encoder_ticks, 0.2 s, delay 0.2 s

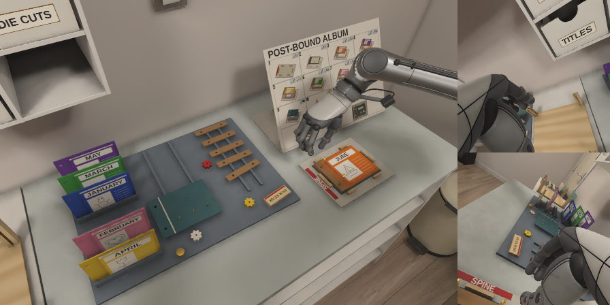R joints -10 63 5 108 99 -69 -55, 430 -476 874, -1 10 -99, 48 87 9, 25, tips 15 30 134, 25 71 136, 6 71 135, -12 71 131. L joints 64 64 -48 117 58 -85 63, 673 250 1167, 0 0 -100, -100 0 0, 104, tips 9 10 133, 25 -112 135, 7 -113 135, -11 -113 131. Torso joints 788. Base. Camera 280 118 1473, 40 -54 -74, -81 -59 0
1931,2764,2106,3281,3169,1259,1421,25,15,30,134,25,71,136,6,71,135,-12,71,131,2780,2775,1500,3380,2713,1076,2764,104,9,10,133,25,-112,135,7,-113,135,-11,-113,131,788,0,0,2048

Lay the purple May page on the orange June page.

2071,2698,2035,3221,3148,1312,1650,24,15,30,134,25,71,136,6,72,136,-12,71,131,2780,2775,1501,3381,2713,1076,2764,104,9,10,133,25,-112,135,7,-113,135,-11,-113,131,788,0,0,2048
